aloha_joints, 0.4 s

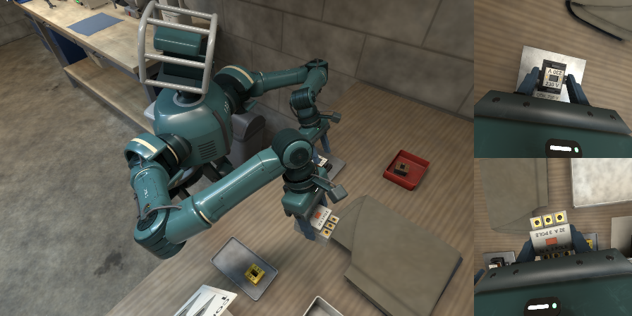R joints 113 33 -80 86 -90 101 55, 535 -160 223, 38 -2 -93, -3 -100 1, 58. L joints 88 52 -70 130 -105 95 67, 425 167 80, 46 -6 -89, -14 -99 0, 54. Torso joints 269. Base. Camera 603 -494 796, -43 52 -74, 82 57 -7
[1.535, 0.902, -1.221, 2.267, -1.834, 1.659, 1.166, 0.49, 1.976, 0.576, -1.403, 1.504, -1.579, 1.762, 0.951, 0.53, 0.269, 0.000, 0.000, 0.000]

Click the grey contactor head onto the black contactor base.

[1.589, 0.915, -1.168, 2.000, -1.777, 1.658, 0.890, 0.49, 1.949, 0.386, -1.415, 1.574, -1.579, 1.750, 1.242, 0.44, 0.269, 0.000, 0.000, 0.000]
